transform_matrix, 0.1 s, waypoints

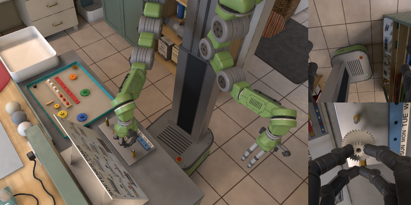R 573 99 101, 0 0 -100, -97 26 0, 10, tips 18 -14 146, 18 12 146, -18 4 146, -18 -6 146. L 245 556 125, 0 0 -100, 96 -29 0, 126, tips 18 74 147, 18 -74 147, -18 -74 147, -18 74 147. Base. Camera 975 592 1135, -48 -42 -77, -68 74 2
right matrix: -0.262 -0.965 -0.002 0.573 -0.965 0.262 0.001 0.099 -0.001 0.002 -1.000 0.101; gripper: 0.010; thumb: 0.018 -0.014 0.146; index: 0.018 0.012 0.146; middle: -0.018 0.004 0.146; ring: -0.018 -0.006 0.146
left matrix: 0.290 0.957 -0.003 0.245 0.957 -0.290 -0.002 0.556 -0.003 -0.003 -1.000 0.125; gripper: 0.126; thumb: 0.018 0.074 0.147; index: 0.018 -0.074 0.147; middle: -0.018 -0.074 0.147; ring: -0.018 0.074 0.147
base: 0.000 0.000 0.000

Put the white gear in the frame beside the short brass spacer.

right matrix: -0.249 -0.968 0.000 0.572 -0.968 0.249 -0.003 0.099 0.003 -0.001 -1.000 0.095; gripper: 0.000; thumb: 0.018 -0.003 0.142; index: 0.018 -0.004 0.139; middle: -0.018 -0.012 0.137; ring: -0.018 0.009 0.138
left matrix: 0.291 0.957 -0.005 0.245 0.957 -0.291 -0.006 0.555 -0.007 -0.003 -1.000 0.125
